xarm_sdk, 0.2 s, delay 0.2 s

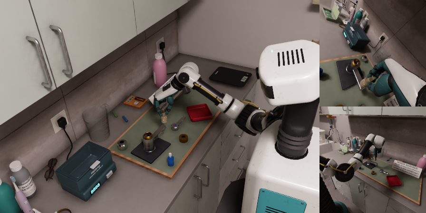R 535 -423 176, 7 4 -100, 88 47 8, 7, tips 15 33 124, 25 57 126, 6 52 124, -10 44 55, -22 42 51. Base. Camera -9 564 1022, 40 -71 -59, -89 -45 -7
arm.set_servo_cartesian([534.6, -422.5, 176.2, 175.4, -0.1, 118.0])
arm.set_gripper_position(59)
arm.move_thumb(14.9, 32.7, 123.9)
arm.move_index(25.3, 57.0, 126.0)
arm.move_middle(6.0, 51.8, 124.4)
arm.move_ring(-10.0, 43.5, 55.4)
arm.move_little(-22.0, 41.9, 50.8)
base.move(0.0, 0.0, 0.0)

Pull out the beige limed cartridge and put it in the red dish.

arm.set_servo_cartesian([501.8, -518.9, 172.4, 175.3, -0.1, 104.7])
arm.set_gripper_position(0)
arm.move_thumb(17.3, 49.6, 118.1)
arm.move_index(20.5, 40.9, 119.1)
arm.move_middle(6.0, 49.8, 123.5)
arm.move_ring(-10.2, 43.1, 55.4)
arm.move_little(-21.6, 41.9, 50.8)
base.move(-0.1, 0.2, 0.0)
